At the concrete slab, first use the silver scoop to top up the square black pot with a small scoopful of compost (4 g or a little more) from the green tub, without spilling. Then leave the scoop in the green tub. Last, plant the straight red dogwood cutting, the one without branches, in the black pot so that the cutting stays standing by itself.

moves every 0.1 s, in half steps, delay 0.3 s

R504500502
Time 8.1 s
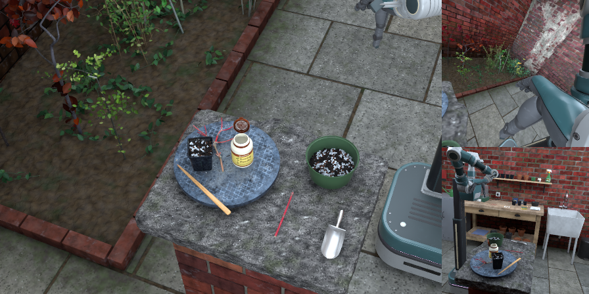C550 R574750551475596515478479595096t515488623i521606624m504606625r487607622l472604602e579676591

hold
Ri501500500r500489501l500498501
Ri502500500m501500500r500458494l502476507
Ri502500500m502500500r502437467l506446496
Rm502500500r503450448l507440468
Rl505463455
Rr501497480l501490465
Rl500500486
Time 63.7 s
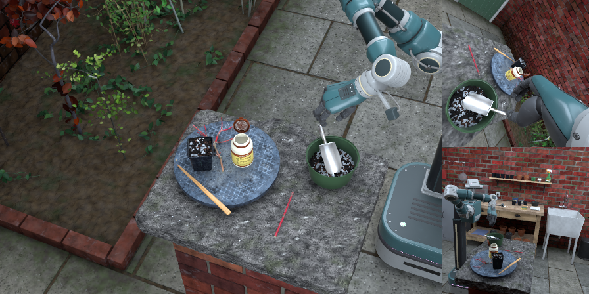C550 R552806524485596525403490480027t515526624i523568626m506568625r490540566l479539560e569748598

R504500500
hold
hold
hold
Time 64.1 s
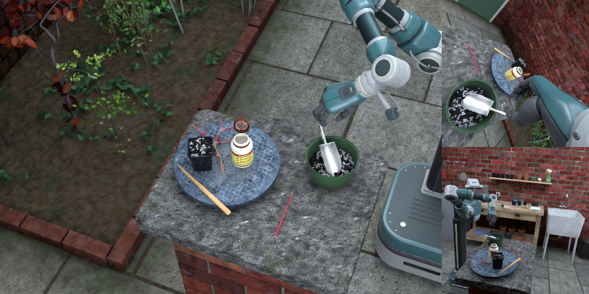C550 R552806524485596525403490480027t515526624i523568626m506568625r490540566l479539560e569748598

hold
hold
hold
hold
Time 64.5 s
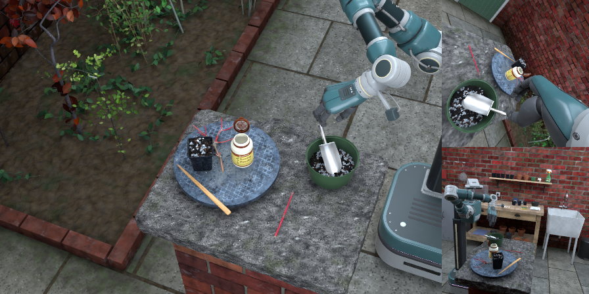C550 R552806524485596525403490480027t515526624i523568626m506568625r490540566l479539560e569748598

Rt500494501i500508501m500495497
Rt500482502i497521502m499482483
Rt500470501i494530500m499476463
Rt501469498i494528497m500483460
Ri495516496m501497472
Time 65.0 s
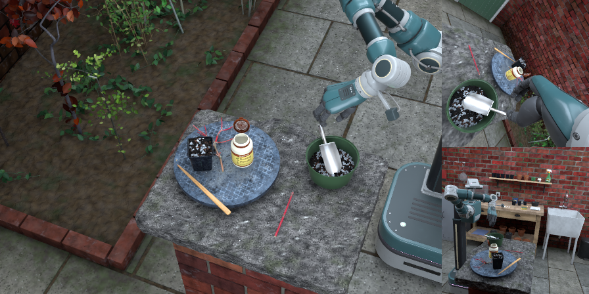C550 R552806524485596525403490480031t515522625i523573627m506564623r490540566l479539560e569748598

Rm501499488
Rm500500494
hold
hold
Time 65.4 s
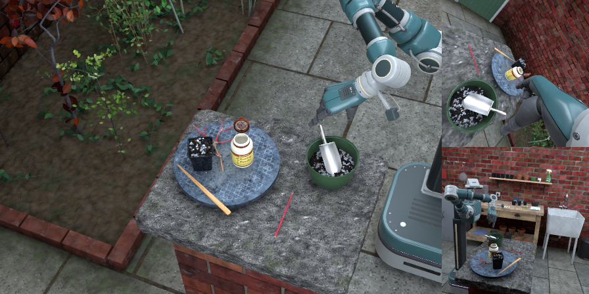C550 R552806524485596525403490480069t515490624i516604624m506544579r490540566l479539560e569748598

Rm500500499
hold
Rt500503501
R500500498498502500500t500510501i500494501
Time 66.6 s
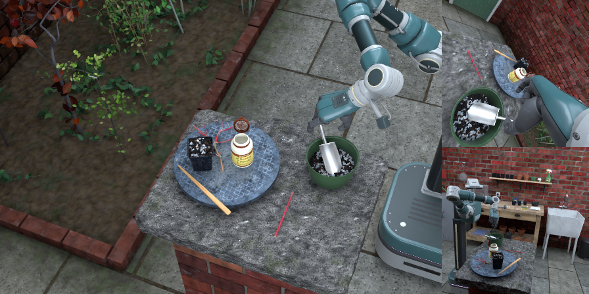C550 R545813514490599514401491493035t516513613i515581615m506543575r490540566l479539560e566750591

R447508437472528497500t501511499i501495499
R450528443474528499500i501495500e483522449
R453556448478526498500t500498500i500499499e479532450
R460582458482522500500t499496499i500494498m500500498r500500499l500500499
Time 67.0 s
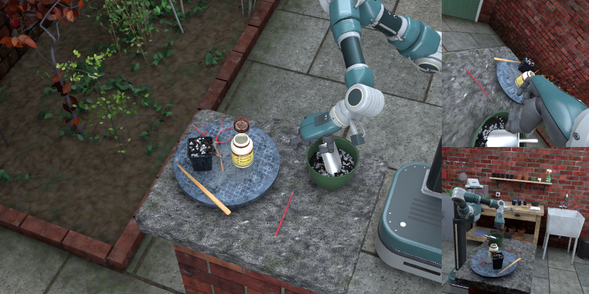C550 R533817500494600496401494514016t517525607i517570608m506543575r490540566l479539560e564752580

R469592467486518499500t500499500i500497500m501500500r500501500l499500500
R477584474488514501500t500503500r500500501l500500501
R482572482490510501500t501504500m500500501r500500501l500500501
R487554487492508501500i500497499m500500499r500500499l501500500
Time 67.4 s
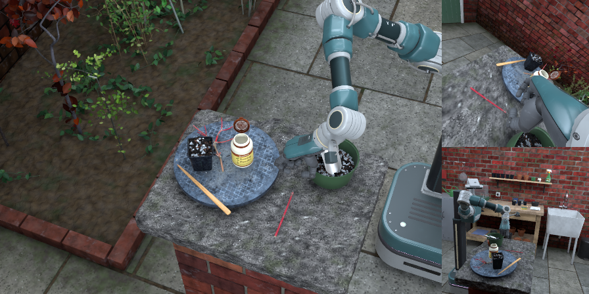C550 R524832490493599485405498531014t517525606i518565607m506543573r490540565l479539559e560758569

R491536493494506501500t500506498i501493497m500500497r500500497l501500497
R497518494t500500499i500499500m500501500r499500500l500500499
R500506498t500499501i500503502r500500501l500500501
Ri499504502m500500502
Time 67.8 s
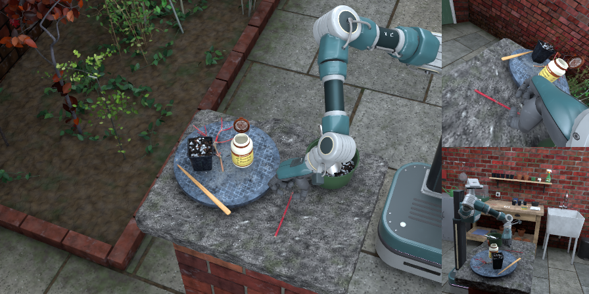C550 R521844487492598480407500536010t518529606i518564607m506543573r490540566l479539560e559763564

Rt500499501
hold
hold
hold
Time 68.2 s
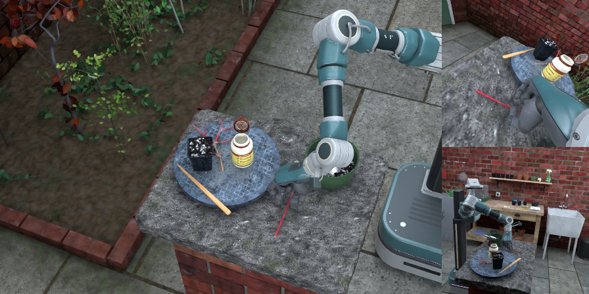C550 R520846487491597479407500537010t517529607i518565608m506544574r490540566l479539560e559763563

hold
hold
hold
hold
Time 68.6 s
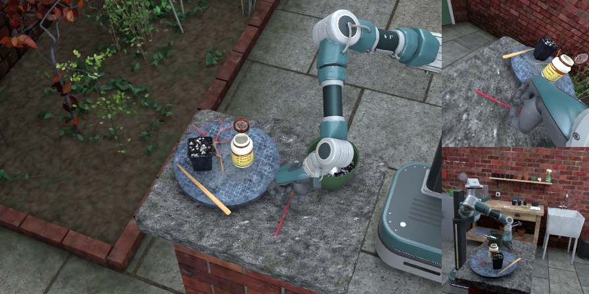C550 R520846487491597479407500537010t517529606i517565608m507543574r490540566l479539560e559763563

hold
hold
R504500502
R502504502
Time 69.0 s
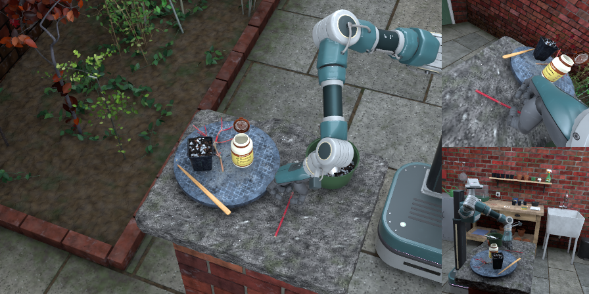C550 R520846487491597479407500537010t517529606i517565608m507543574r490540566l479539560e559763563

R502508502500500498500
R502510500
R502510500
R502510500
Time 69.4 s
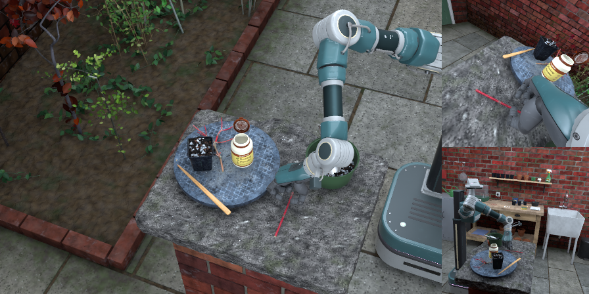C550 R520846487491597479407500537010t517529606i517565608m507543574r490540566l479539560e558764563

R502510502
R502510502
R504512502500502500500
R504512502e494514497
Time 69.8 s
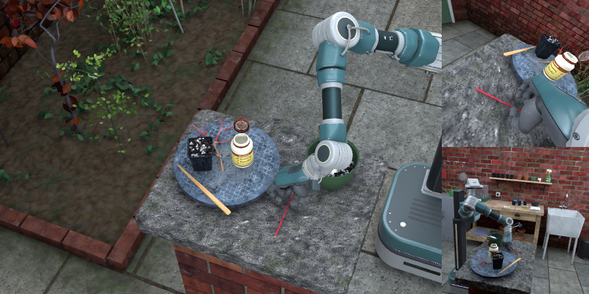C550 R520849487492598479407501537010t517529606i517565608m507543574r490540566l479539560e558765562

R502510500
R502510502
R502510502
R502510502
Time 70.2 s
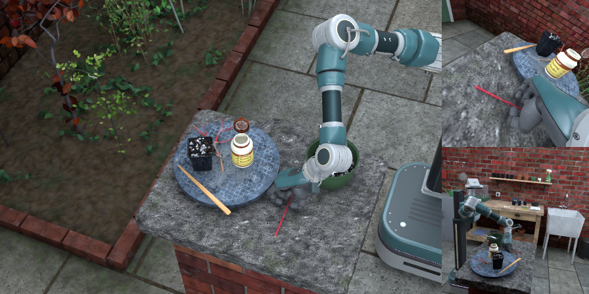C550 R521851487492598479407501538010t517529606i517565608m507543574r490540566l479539560e557767561

R502510500
R502498502
hold
hold
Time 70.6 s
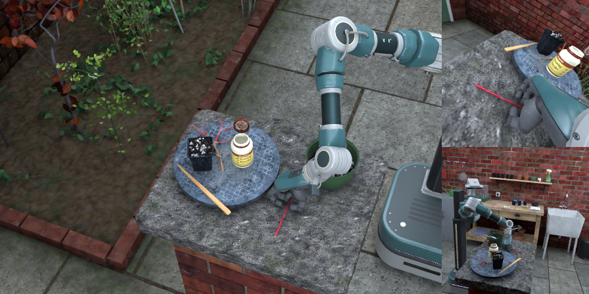C550 R520853487492597479407500538010t517529606i518565607m507543574r490540566l479539560e557767561

hold
hold
hold
hold
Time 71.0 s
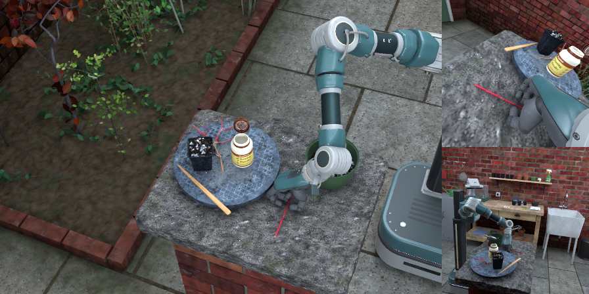C550 R520853487492598479407501538010t517529606i517565608m507543574r490540566l479539560e557767561

hold
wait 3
Rt500505500i501495500
hold
Ri501495500
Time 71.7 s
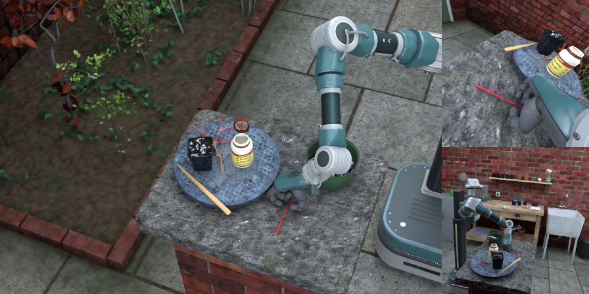C550 R520853487492598479407501538010t517529606i517565608m507543574r490540566l479539560e557767561

Ri500495500
Rt500501500i500495500
R502498500t500502500i500495500
Rt500503500i501495500
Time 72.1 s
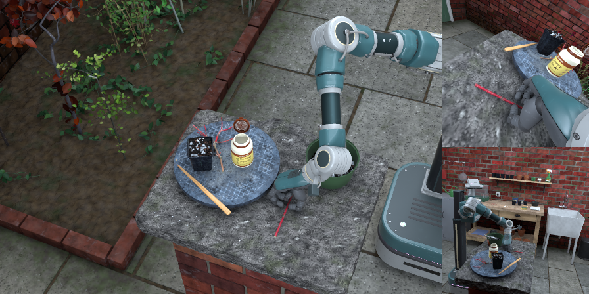C550 R520853487492598479407501538002t517534606i518559608m507543574r490540566l479539560e557767561

Rt500503500i501495500
Rt500503500
Rt500499500i500499500
Rt500501498i500498498m500500499r500500499l500500499
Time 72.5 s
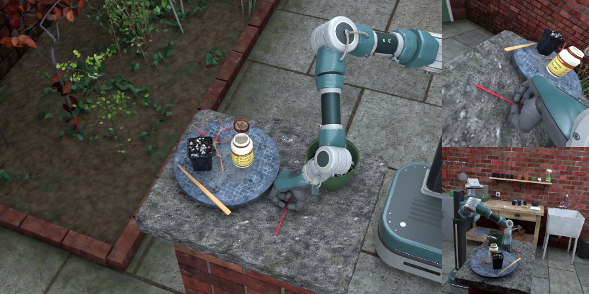C550 R520853487492598479407501538000t518536606i519553608m507543574r490540566l479539560e557767561

Rt500503497i500496497m500500497r500500497l500500497
Rl501500497
Rt501504499i501496498m500500497r500500497
Rt500503500i500497499m500500497r500500497l501501498
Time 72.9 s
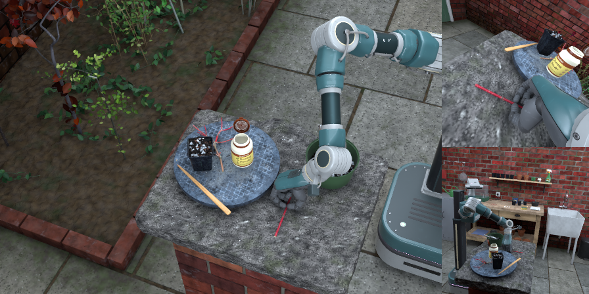C550 R520853487492598479407501538000t517536606i519552608m507543573r490540565l479539559e557767561

Rt500502500m500500497l500500498
Rr500501498l500501498
hold
hold
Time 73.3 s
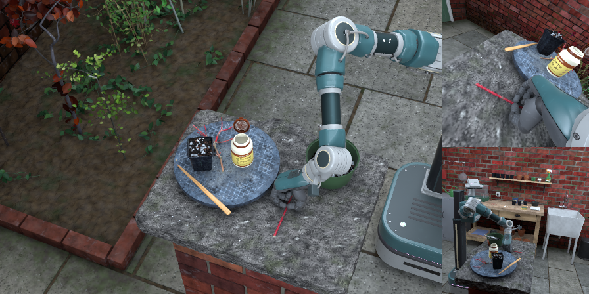C550 R520853487492598479407501538000t517536606i519552608m507543569r490540562l479540556e557767561

hold
hold
hold
hold
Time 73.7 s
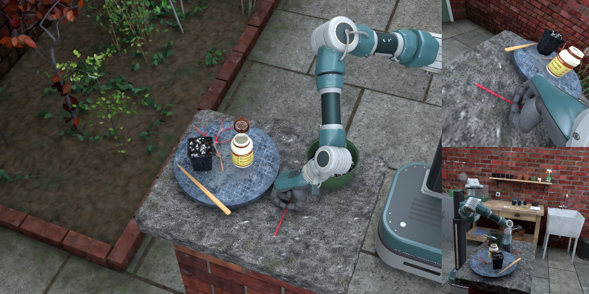C550 R520853487492598479407501538000t517536606i519552608m507543568r490541560l479540554e557767561

hold
hold
hold
hold
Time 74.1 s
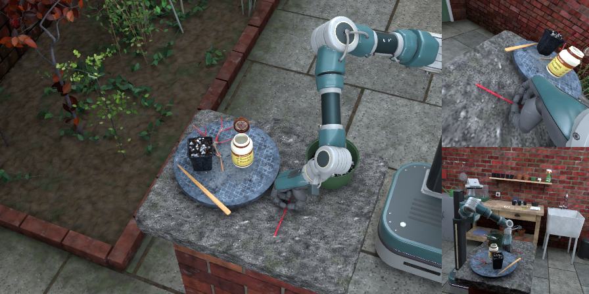C550 R520853487492598479407501538000t517536606i519552608m507543568r490541560l479540554e557767561

hold
R502488502502498502500
R500474502504496502500
R498452504506496503500
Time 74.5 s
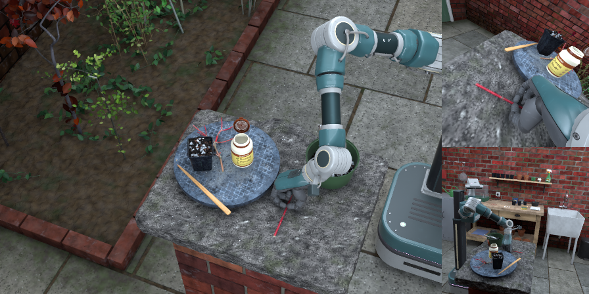C550 R520853487492598479407501538000t517536606i519552608m507543568r490541560l479540554e557767561

R495434507510494503500
R493414507515492505500
R489402507517490504500
R485394510521488506500e517470508
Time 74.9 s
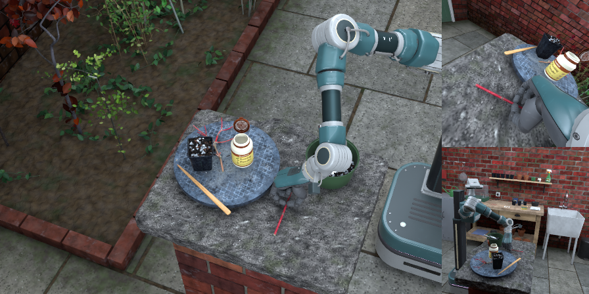C550 R520847487491598482406498535000t517536606i519552608m507543568r490541560l479540554e559763562

R479392512525484506500e509482509
R475394515529482507500e505490506
R470400517531482509500e508488499
R468410517531480511500e506494495
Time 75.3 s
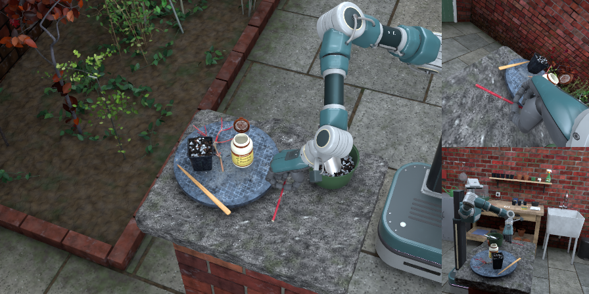C550 R516827489489599495404491527000t517536606i519552608m507543568r490541560l479540554e562757565

R468420517533480509500e504498496
R464432522533480509500t501503499i501497498
R462440522533480509500m500501499
R464448522533480511500t500504498i501495497m500501498r499501499l500500499e500502496
